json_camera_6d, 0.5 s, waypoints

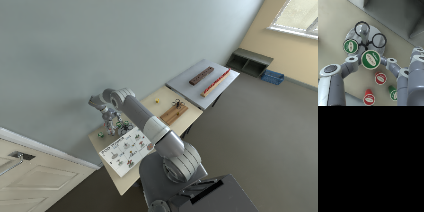R -376 164 969, 36 71 60, -33 70 -63, 34, tips 0 -31 176, 30 105 172, 0 27 178, -30 99 175. Base. Camera 1818, 0 -62 -78
{"arm": {"position": [-0.376, 0.164, 0.969], "rotation": [0.873, -0.031, -0.486, -0.329, 0.699, -0.635], "gripper": 0.034, "thumb": [0.000, -0.031, 0.176], "index": [0.030, 0.105, 0.172], "middle": [0.000, 0.027, 0.178], "ring": [-0.030, 0.099, 0.175]}, "base": [0.000, 0.000, 0.000]}

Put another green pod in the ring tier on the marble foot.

{"arm": {"position": [-0.375, 0.167, 0.976], "rotation": [0.880, -0.059, -0.471, -0.292, 0.715, -0.635], "gripper": 0.021, "thumb": [0.000, -0.027, 0.175], "index": [0.030, 0.110, 0.169], "middle": [0.000, 0.022, 0.176], "ring": [-0.030, 0.101, 0.173]}, "base": [0.000, 0.000, 0.000]}
